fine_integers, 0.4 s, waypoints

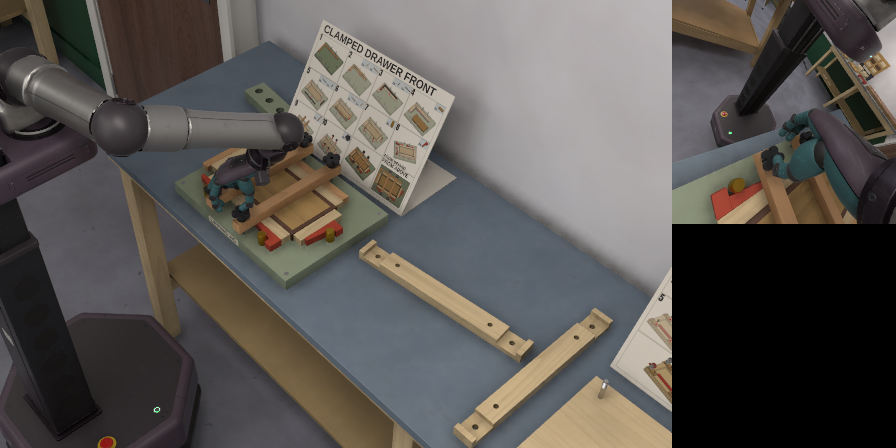R 309 -321 109, 0 1 -100, -64 77 1, 35, tips 17 31 120, 24 80 125, 6 81 126, -10 40 66, -22 39 60. Base. Camera -448 -1492 1440, 47 53 -71, 74 -67 0
30919,-32057,10872,10706,-29530,-121,3453,1704,3091,12009,2360,8028,12549,630,8061,12556,-1011,4040,6582,-2150,3902,5973,0,0,0

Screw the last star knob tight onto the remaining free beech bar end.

31054,-32781,9893,16247,-26940,31,6703,2068,-112,12146,2355,8095,12561,639,8124,12528,-1018,4040,6581,-2123,3904,5988,-15,12,2
